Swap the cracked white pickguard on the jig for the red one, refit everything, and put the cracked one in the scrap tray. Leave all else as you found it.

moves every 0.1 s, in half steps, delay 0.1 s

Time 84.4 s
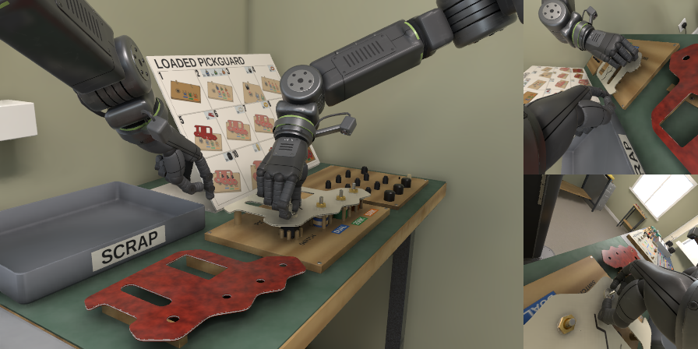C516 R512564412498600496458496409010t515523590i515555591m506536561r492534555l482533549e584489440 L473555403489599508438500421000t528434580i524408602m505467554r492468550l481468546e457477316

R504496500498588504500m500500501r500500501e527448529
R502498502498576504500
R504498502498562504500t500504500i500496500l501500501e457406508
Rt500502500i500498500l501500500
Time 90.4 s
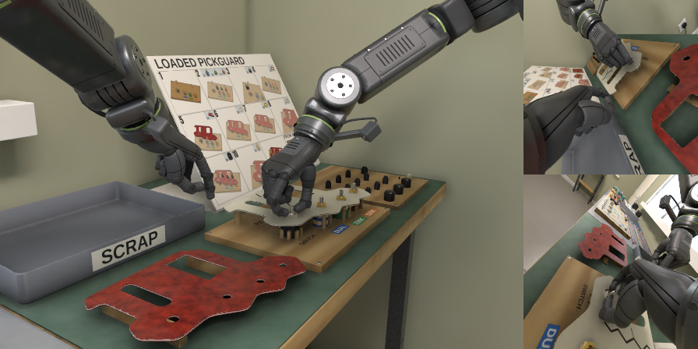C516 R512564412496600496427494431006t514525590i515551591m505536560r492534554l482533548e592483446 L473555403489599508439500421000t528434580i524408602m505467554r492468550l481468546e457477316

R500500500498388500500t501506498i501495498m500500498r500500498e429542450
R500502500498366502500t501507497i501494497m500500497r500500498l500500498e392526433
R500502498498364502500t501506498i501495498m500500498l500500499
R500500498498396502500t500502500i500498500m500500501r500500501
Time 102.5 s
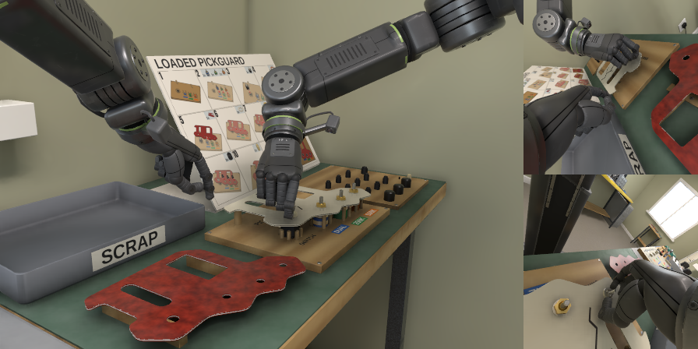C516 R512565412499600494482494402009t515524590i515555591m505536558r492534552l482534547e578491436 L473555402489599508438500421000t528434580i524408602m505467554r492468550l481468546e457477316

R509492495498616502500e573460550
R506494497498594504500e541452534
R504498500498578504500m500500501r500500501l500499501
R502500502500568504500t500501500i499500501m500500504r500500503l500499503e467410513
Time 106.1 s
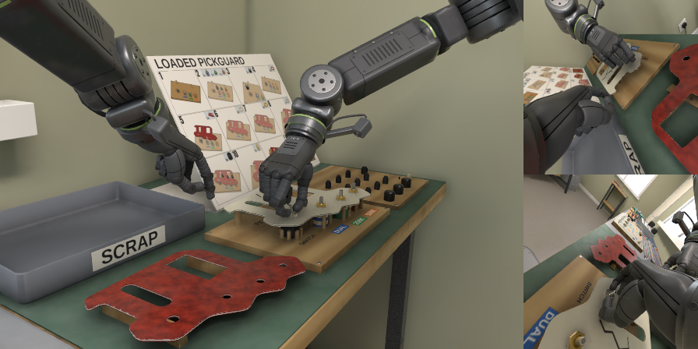C516 R512564412498600496449495414007t515525590i515552591m505536560r491534554l482533549e590487443 L473555402489599508439500421000t528434580i524408602m505467554r492468550l481468546e457477316

R500502498496374502500t499503499i500497499m500500499e382508421
R500500498498414502500t499500500i500499500m500500501r500500501l500500501
R500500498500474500500t499499500i500501500m500500502
R500500500502544500500t499498500i500502500
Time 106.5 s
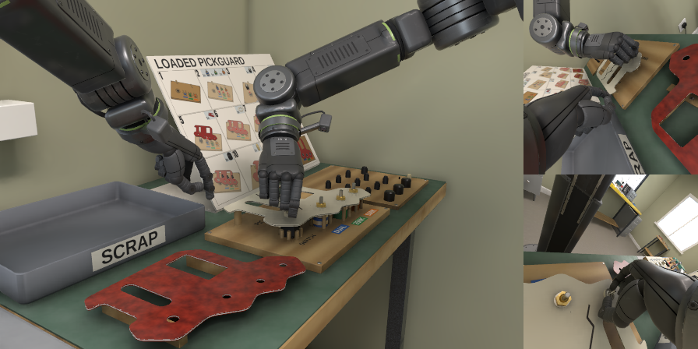C516 R512564412500600493507493401007t516525590i515552591m505536560r491534554l482533548e575490433 L473555402489599508439500421000t528434580i524408602m505467554r492468550l481468546e458477316

R502498500502596500500t499497500i500503500e584490559
R506496499502628500500
R508492497500632502500t500498501
R509494495498616502500t500500501i499502501m500500501r500500501l500500501
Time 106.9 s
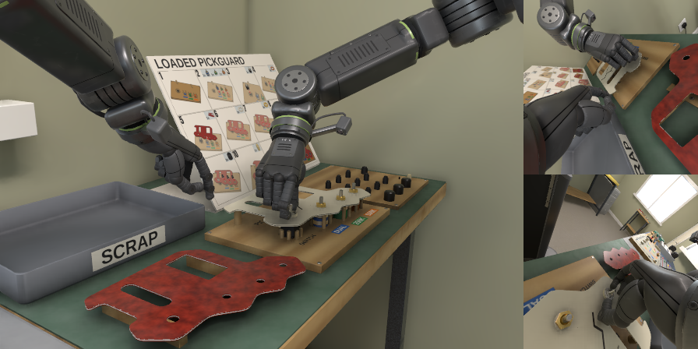C516 R512565412499600496463495407011t515522590i515555591m505536561r491534554l482533549e583489439 L473555402489599508438500421000t528434580i524408602m505467554r492468550l481468546e457477316

R506494499498596504500e533446534
R502498498498582504500m500500501
R502498500498568504500t500504500i500496500m500500501
R504498500498546504500t500502499i501498499
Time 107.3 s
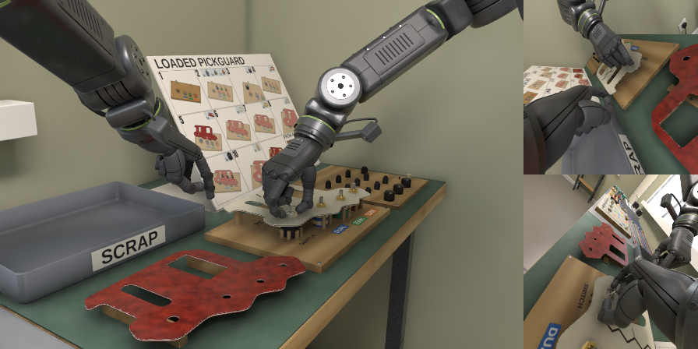C516 R512564412496600498421495438012t515522590i514557592m505536562r492534555l482533550e590481446 L473555402489599508439500421000t528434580i524408602m505467554r492468550l481468546e457477316

R504496498496518502500t500505498i501495498m500500499r500500499l501500499
R504496496498488500500t500508497i501493497m500500497r500500497l501500498
R504496496500464500500t501509497i501493497
R504496496500450500500t501510497i501494498m500500497l500500498
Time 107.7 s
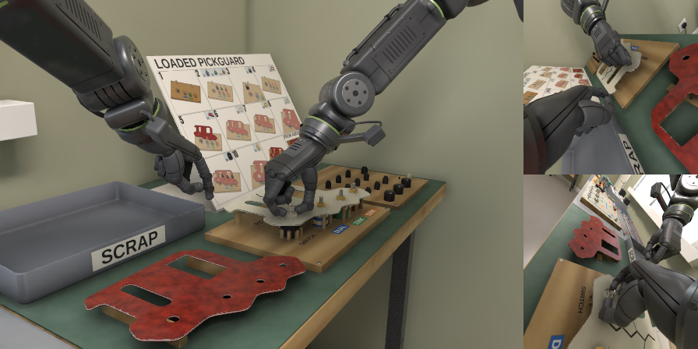C516 R512564412495600497416494447007t514525590i515552590m505536560r492534553l482533548e586473446 L473555402489599508439500421000t528434580i524408602m505467554r492468550l481468546e457477316

R505496494498442500500t501510496i501494498m500500497r500500498l500500498
R503496494498430500500i501493497r500500498
R500498498498406500500t502510495m500500497r500500498l500500498e458550463
R500500500498380500500r500500498
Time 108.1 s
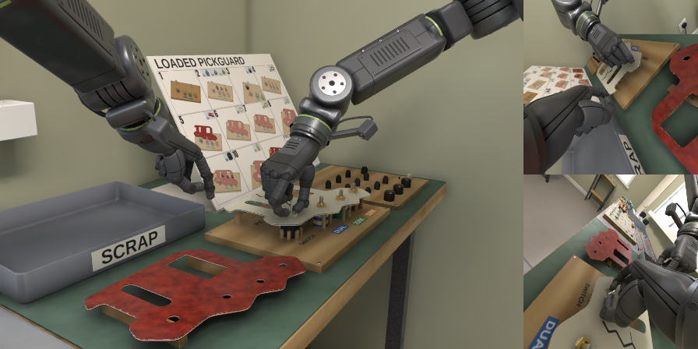C516 R512564412497600496437495423006t514526591i515552591m506536557r492533551l482533546e592486445 L473555403489599508439500421000t528434580i524408602m505467554r492468550l481468546e457477316

R500502500498362502500
R500500498496372502500t501506497i501495498e382514419
R502500498496410500500t499501500i500499500m500500501r500500501
Rt499499500i500500501l500500501
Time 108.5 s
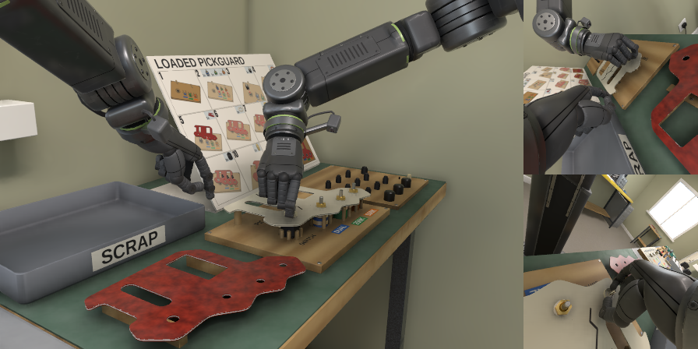C516 R512564412500600494498494400006t515525591i515552590m506536555r492533550l482533545e579491436 L473555402489599508439500421000t528434580i524408602m505467554r492468550l481468546e457477316

R502502498500480500500t499498500i500502500
Rt499498500i499503500
Rt499497500i499504500
R502498500t499495501i499504500
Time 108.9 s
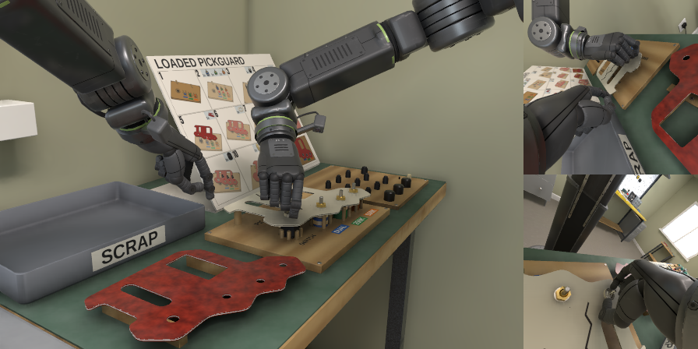C516 R512564412501600492512492401009t514523591i515554590m505536556r492533551l482533546e572491431 L473555403489599508438500421000t528434580i524408602m505467554r492468550l481468546e457477316

hold
Rt500496500i500501500
Rt500498500
R504500500500504500500t501501499i500500501m500500506r500500505l501499504
R504498500502536500500t501503499
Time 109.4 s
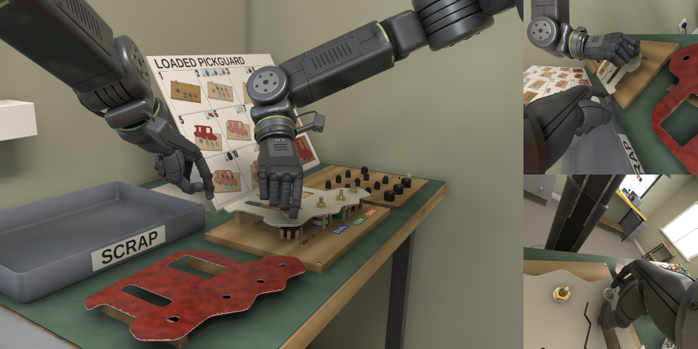C516 R512564412501600493512493401016t513519591i514557590m505536556r492533551l482533546e572491431 L473555402489599508439500421000t528434580i524408602m505467554r492468550l481468546e458477316

R502496500502578500500t501506498i501496499m500500503r500501502l500500502
R504494500502616500500t501509497i501492497m500500498r500500498l500501498e605490571
R506492499500636502500t500499501i500500501m500500501r500500501l500500501
R508492497498626504500t500497502e592464560
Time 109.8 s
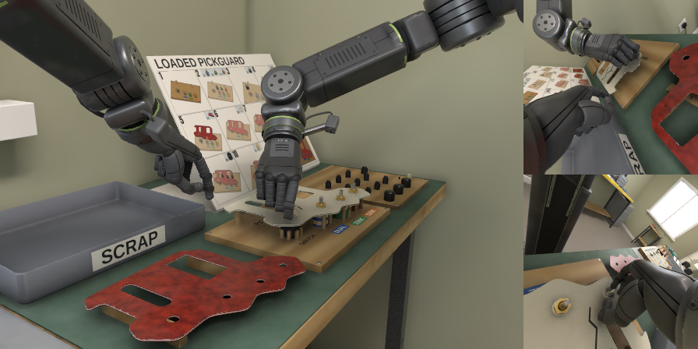C516 R512565412500600495482495402008t514524589i515554590m506536560r492534554l482533548e580491437 L473555402489599508439500421000t528434580i524408602m505467554r492468550l481468546e457477316

R508494497496606504500i499505502r500500502e560458542
R506496499496586504500e527448529
R506498503498574504500i500501500
R506498503498560504500t500505500i500495500
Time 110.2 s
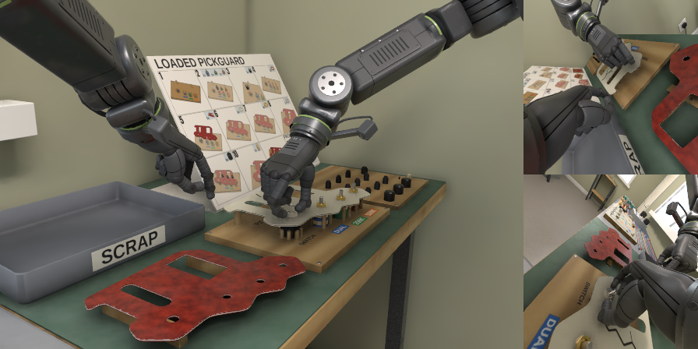C516 R513564413496600497429495430013t514522591i514558592m505536562r492533556l482532550e591484445 L473555402489599508439500421000t528434580i524408602m505467554r492468550l481468546e457477316

Rt500503499i500497499
R504498496498510502500t500501500i500499500
R503498494498478500500t500499500i500499500
R503496492500456498500t500502499i501495499m500500499r500501499l500500499
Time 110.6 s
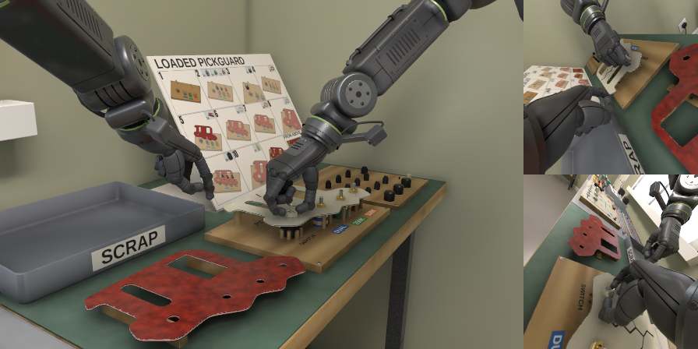C516 R513564413494600497414493449009t514524590i514555591m506536562r492533556l482533550e588474447 L473555402489599508439500421000t528434580i524408602m505467554r492468550l481468546e457477316

R503494492498440500500t501507497i502492496m500500497r500500497l501500498
R503494492498428500500t500501500i500499500m500500501r500501500l500501500
R500498496498406500500t500501500i500499500m500500501r500500501
R498500498498382500500t500504499i500497499m500501500r500500499l500500499
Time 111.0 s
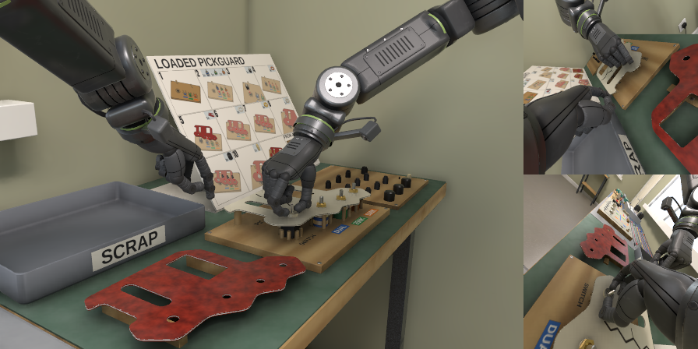C516 R513564412496600496430495429006t515525590i515552591m506536561r492534554l482533549e592485445 L473555403489599508439500421000t528434580i524408602m505467554r492468550l481468546e457477316

R500502498498364500500t500503499m500500498l500500498e389528430
R502502498496364502500t500502499l500500499
R502500498496400502500t500501500i500499500m500499501r500500501l500500501
R502500498498452500500t500499500i500501500
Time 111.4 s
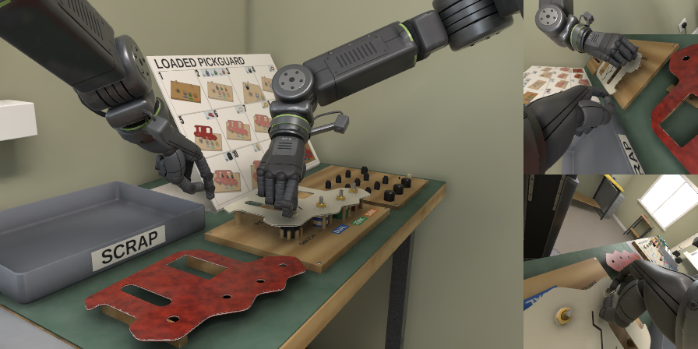C516 R512564412500600494487494401006t514526590i515552590m506536560r492534553l482533548e579491437 L473555402489599508439500421000t528434580i524408602m505467554r492468550l481468546e457477316

R502500500500524500500t500498500e515496514
R502500500502582500500t500497501i500503501r500500501
R504496500502622500500t500498500
R508492497502636500500e605472569
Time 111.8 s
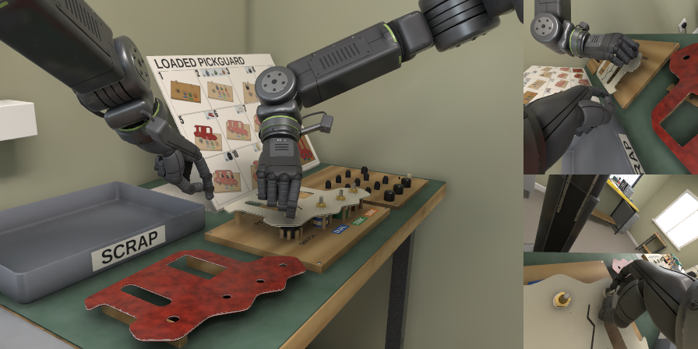C516 R512565412500600494494494400008t515524590i515554590m506536562r492534555l482533549e577491435 L473555403489599508438500421000t528434580i524408602m505467554r492468550l481468546e457477316

R508492497500622502500i500501500e581460555
R506494499498602504500m500501500e546450539
R506496501498584504500i499501500m500501501
R504498502498572504500t500501501i500499501l500500501e470404515
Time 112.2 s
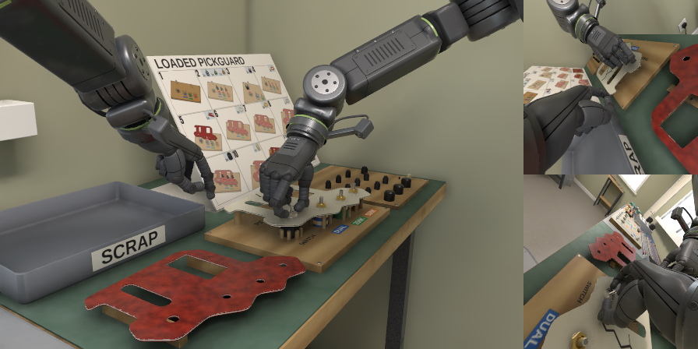C516 R513564412497600497434496425010t515523590i515556591m506536562r492534555l482533549e591485445 L473555402489599508439500421000t528434580i524408602m505467554r492468550l481468546e457477316

R506498503498552504500i500499500
Rt500504499i501496499m500500499r500500499l501500500e472448501
R504496496498496502500t500503500i500497500m499500500r500500501
R503496494498468500500t500502499i500497499r499500500e553588497
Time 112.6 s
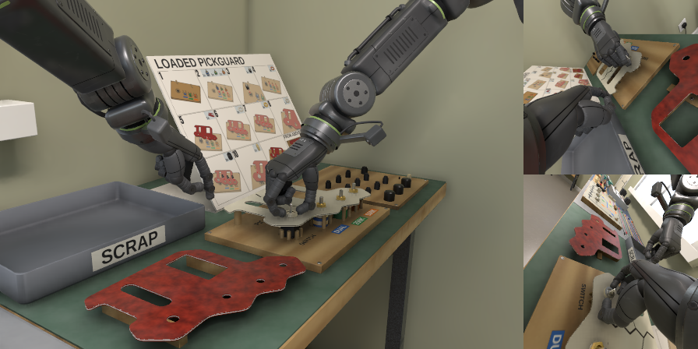C516 R513564413494600498414494449009t515524590i515555591m506537562r492534555l482533550e586472446 L473555402489599508439500421000t528434580i524408602m505467554r492468550l481468546e457477316

R505496492498446500500t500504498i500495497m500500498r500500498l500500498
R505494492498434500500t500507497i501493496
R502496496498416500500t500506498i501495498m500500497r500500497l500500498
R498500498498392500500t501508497i501493497m500500497l500500498
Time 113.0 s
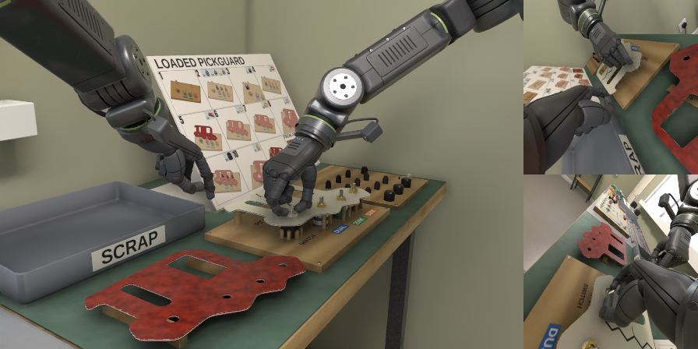C516 R513564412496600496426494433006t515526590i515552590m505537560r492534553l482533548e592484446 L473555403489599508439500421000t528434580i524408602m505467554r492468550l481468546e457477316

R498502498498372500500i501492497r500500498e404536438
R500502498496358502500m500500498
R502500496496380502500t500504499i501496499m500500499e385502428
Rt499500500i500500501m500500501r500500501l500500501
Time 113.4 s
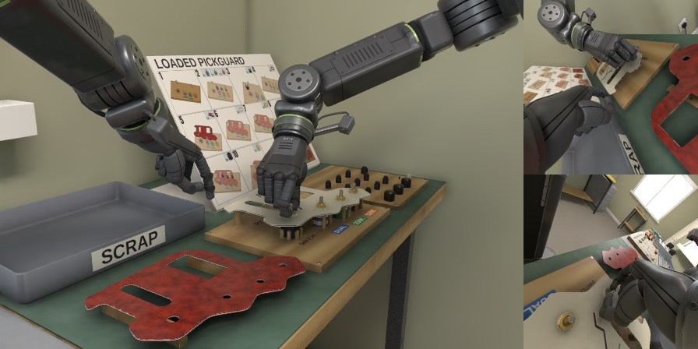C516 R512564412499600495478495403006t515526590i515553591m505537557r492534551l482533546e582491438 L473555402489599508439500421000t528434580i524408602m505467554r492468550l481468546e457477316

R502500498500490500500t500499500i500501500
R502500500502556500500t500498500i500502500
R504498500502604500500t499498501i499503500e592492562
R508494499502632500500t499498500
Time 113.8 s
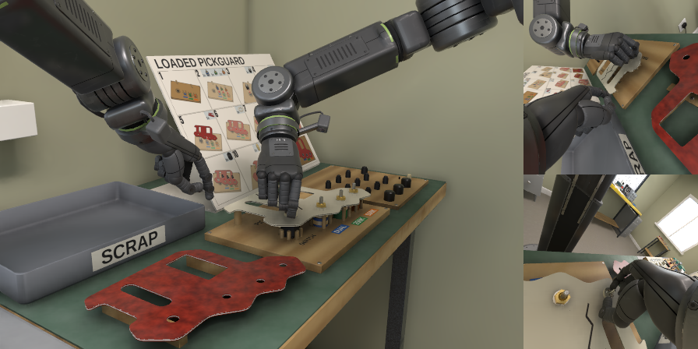C516 R512564412501600493505493400007t515525590i515553591m505536558r492533552l482533547e576491434 L473555403489599508438500421000t528434580i524408602m505467554r492468550l481468546e457477316

R508492497500628502500
R508492497498610502500i500501500m500500501
R506494499498590504500t500499500m500500502r500500502l500500501e533448532
R504498502498576504500i500501500m500500503
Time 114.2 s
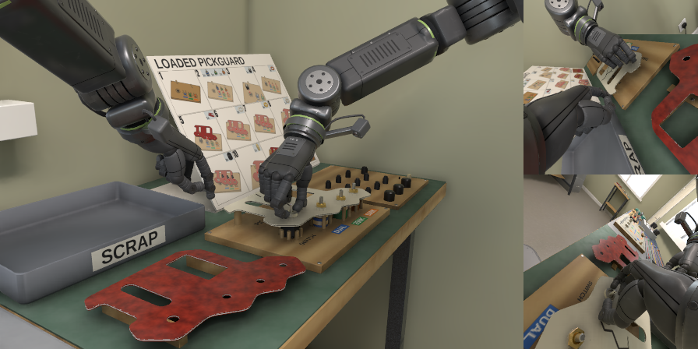C516 R513564412497600496439495421010t514523590i514556591m505537558r492533552l482533547e590487444 L473555403489599508439500421000t528434580i524408602m505467554r492468550l481468546e457477316

R504500502498564504500t500503501i500497501m500500503r500500503l500500502e459402510
R506498503t501502500i500498500
R504498498498516502500t501500500i500499500
R504496496498486500500t501500500i500499500
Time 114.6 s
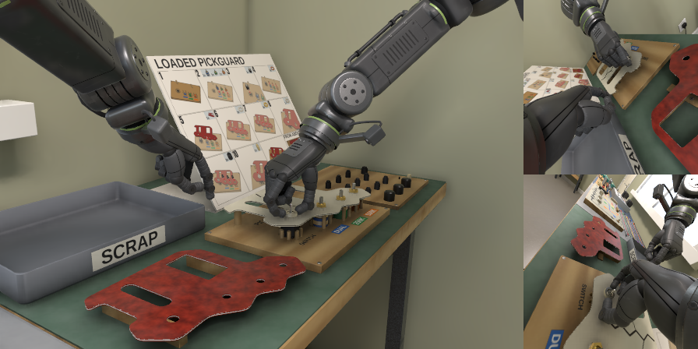C516 R512564413494600497415494447009t514524590i514555592m505536562r492533555l482533549e588475446 L473555402489599508439500421000t528434580i524408602m505467554r492468550l481468546e457477316

R503496494500460500500t500503499i501495498m500500499r500500499e547588495
R505496492500442500500t500507498i501492497m500500497r500500498l501500498
R505494494498432500500t501509496i502491496r500500497
R500498496498410500500t500507497i501493497m500500497
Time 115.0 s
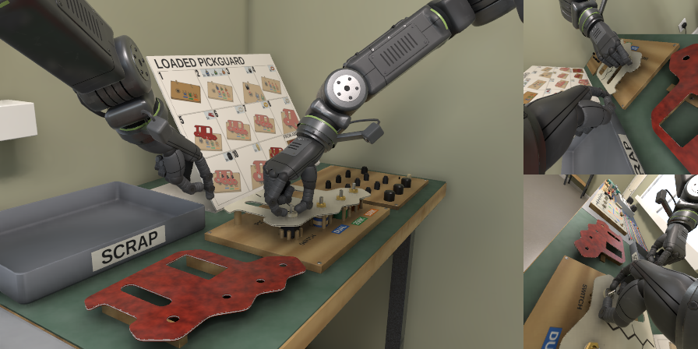C516 R512564413495600497423494437006t515526590i515552591m505536561r492533555l482533549e592482446 L473555403489599508438500421000t528434580i524408602m505467554r492468550l481468546e457477316

R498500498498386500500t501508497i502492497m500500497r500500498l500500498
R498502498498366500500r500500498e392528433
R502502496496362500500t500506498i501493497
R504500496496392502500t500502499i500497499m500500501r500500501
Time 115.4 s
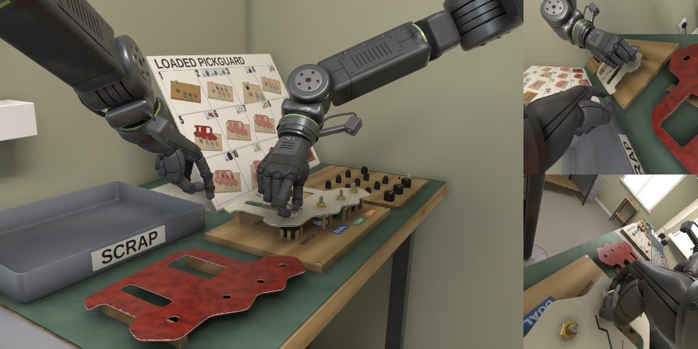C516 R512564412499600495466495406005t515527590i516553591m505536557r492533552l482533547e585491440 L473555402489599508439500421000t528434580i524408602m505467554r492468550l481468546e457477316

R504500498498440502500t499499500i499500500l500500501
R502500500500510500500t500498500i500501500e504496502
R502500500502572500500t500498501i500503500e560490542
R504498500502616500500t500498501
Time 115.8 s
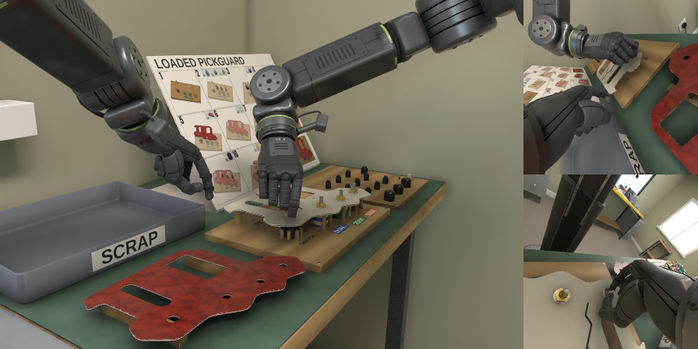C516 R512564412500600493507493400007t515525590i515553591m505536558r492533552l482533547e574491433 L473555402489599508439500421000t528434580i524408602m505467554r492468550l481468546e457477316

R508494499502636500500
R508492497500626502500t499499500e589466557
R508492499498604504500e556452544
R506496499498586504500i499501500m500500502r500500501l500500501
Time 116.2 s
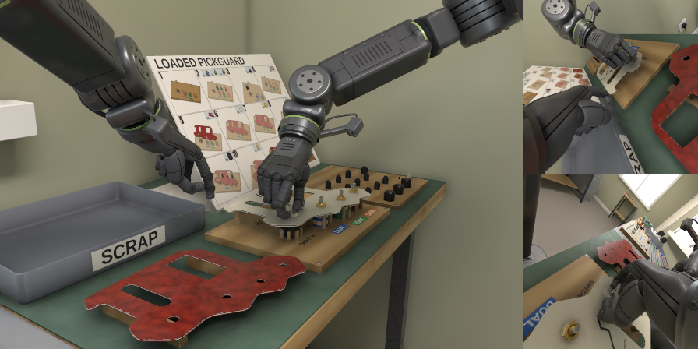C516 R512565413498600496447496415010t515523590i515555591m505536558r492533553l482533547e589488443 L473555403489599508439500421000t528434580i524408602m505467554r492468550l481468546e457477316

R504498502498574504500i499500500m500500505r500500503l500500503
R506498503498558504500t500501500m500500504
Rt500504499i500497499m500500501r500501501l500500501
R504496496498504502500t500503500i500498500m500500501r500501500l500500501
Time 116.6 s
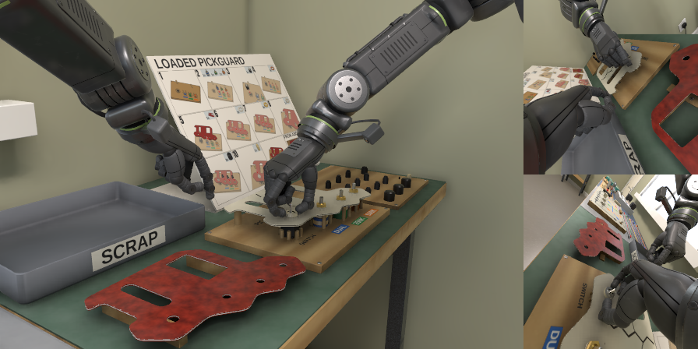C516 R512564413495600498417495445010t514523590i514556591m505536562r492533555l482533550e589476447 L473555402489599508439500421000t528434580i524408602m505467554r492468550l481468546e457477316

R503496494498472500500t500501500e546576499
R503496492498450498500t500502499i500497499m500500499r500500499l501500499
R505496492498436500500m500500498r500500498l501500498
R503496494498420500500t501504499i501497499m500500497
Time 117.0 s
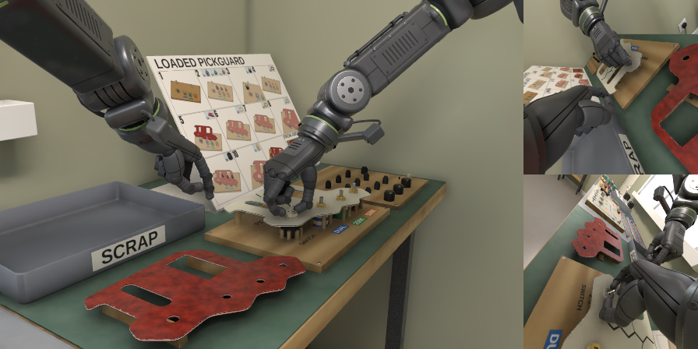C516 R512564413495600497420495441007t514525590i515554591m505536562r492534555l482533550e591480446 L473555402489599508439500421000t528434580i524408602m505467554r492468550l481468546e457477316

R498500498498396500500r500500498l500500498
R496502498498374500500i501496499m500500498r499500498l500500498
R500502498496360502500t500504499m500500498e379520425
R502502496496374502500t500502499i500498499m500500499r500500499
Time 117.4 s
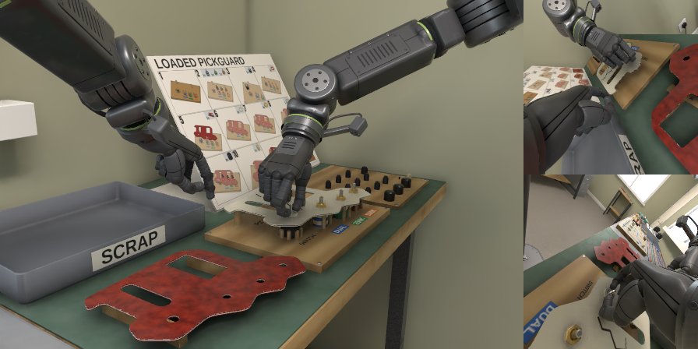C516 R512564413498600496457495410005t515527590i515553591m505536559r492534552l482533547e587490441 L473555402489599508439500421000t528434580i524408602m505467554r492468550l481468546e457477316

R502502498496414502500t499500500i500499500m500500501r501500501l500500501
Rt500499500i500501500
Rt500498500i500502500r500500501
Rt500498500i500503500
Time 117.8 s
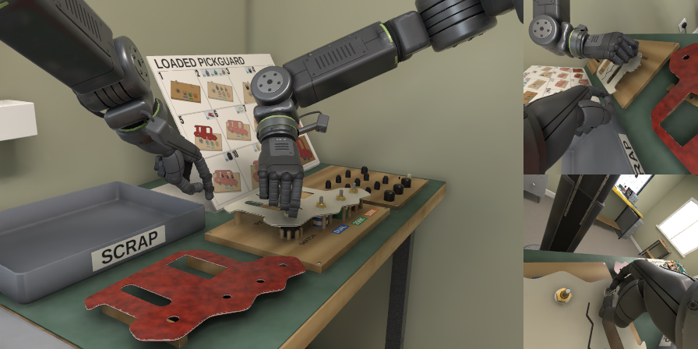C516 R512564412501600492510492401006t515526589i515553590m505536559r492534552l482533548e573491432 L473555402489599508439500421000t528434580i524408602m505467554r492468550l481468546e457477316

Rt500497501i500504501
Rt499497501i499503501m500500501r500500501l500500501
R502498500502500500500t499497501i499503501m500500502r500500502
Rt499497500m500500502l500500501
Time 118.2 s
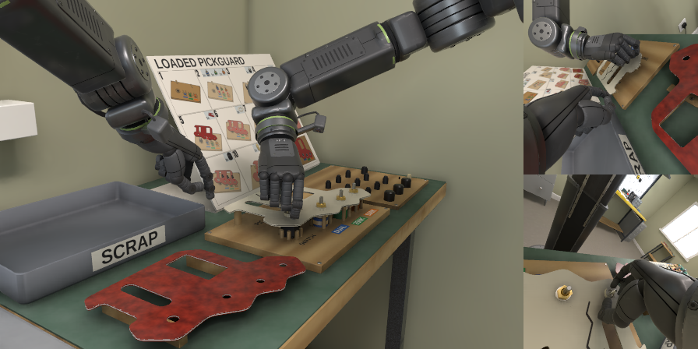C516 R512565412501600493512492401011t515523590i515557591m505536559r492534553l482533548e572491432 L473555402489599508439500421000t528434580i524408602m505467554r492468550l481468546e457477316

R502498498502520500500t500500501i500499500m500500502r500500502l500500501
R500496498502560500500t500501500
R502494496502602500500t500501500e590490564
R504494496500630500500
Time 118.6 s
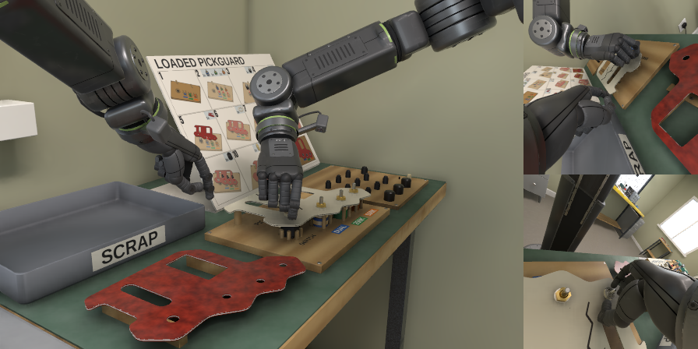C516 R512565412500600494503494400013t514521591i514557591m505536562r492534555l482533549e575491433 L473555402489599508439500421000t528434580i524408602m505467554r492468550l481468546e457477316

R508492497498632502500
R508492497496614504500e573460550
R508494499498592504500e540448536
R506496499498578504500e505432525
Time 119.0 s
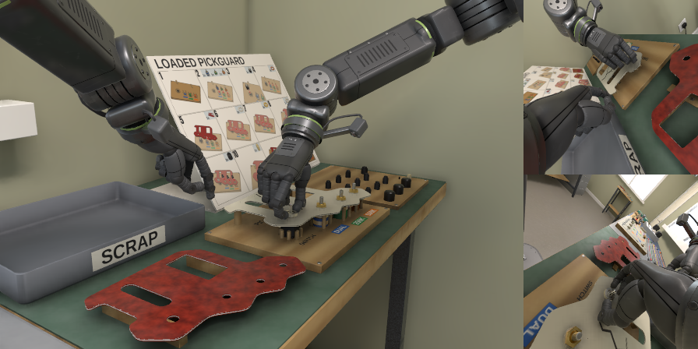C516 R512564412497600496442496419012t514522590i514557591m505536562r492534555l482533549e590487444 L473555403489599508439500421000t528434580i524408602m505467554r492468550l481468546e457477316

R504498500498568504500t500501500i500498500
R506498501496548504500t500504500i500495500
R504498498496526502500
R502498496498494500500t500500499i500499500
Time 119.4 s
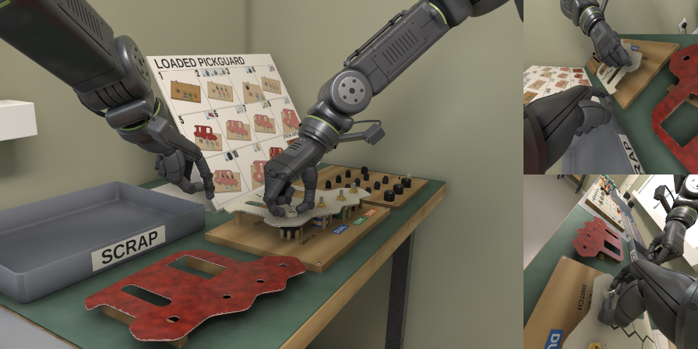C516 R512564413494600498416494447010t514523590i514555591m505536562r492534555l482533549e588475447 L473555402489599508439500421000t528434580i524408602m505467554r492468550l481468546e457477316

R503496494500466500500t500502499i500498499m500500499r500500499e543580496
R503496492500446500500i501497498m500500498r500500498l500500499
R505494492498434500500t501504499i501496498m500500498r500500497l500500498
R500496496498416500500m500500498
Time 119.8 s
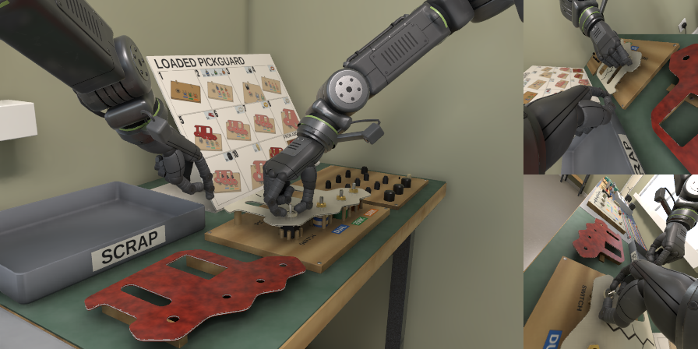C516 R512564412495600497421495439007t514525590i515553591m505536561r492534555l482533549e591481446 L473555402489599508439500421000t528434580i524408602m505467554r492468550l481468546e457477316

R498498498498392500500t500504499m500500498r499500498l501500498
R496500500498372500500i500496499m500500498e404534438
R500502498496360502500t499505498m500500498r500500499
R500500496496382502500t500502499i500498499m500500499e385500428
